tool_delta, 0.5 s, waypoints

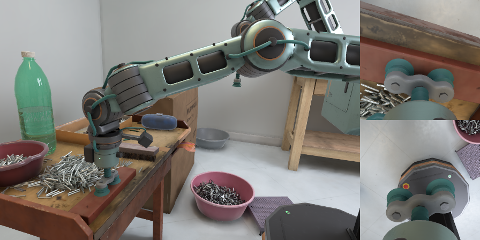R 217 98 856, 0 100 0, 29 0 96, 40. L -152 294 458, -2 100 1, -26 0 -97, 0. Camera 934, 1 27 96, 100 -4 0

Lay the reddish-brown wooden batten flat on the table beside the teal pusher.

R500500500 L506483461499500503500
